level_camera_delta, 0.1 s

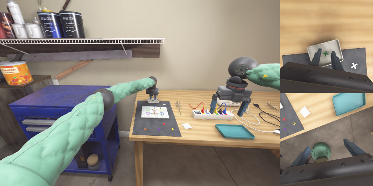R 404 315 454, 0 100 0, 98 0 -18, 110. L 124 519 985, 12 93 34, 94 0 -35, 32. Camera 550, 0 42 91, 100 0 0

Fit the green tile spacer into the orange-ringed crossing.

R500500500500500500500 L500506500500500500495
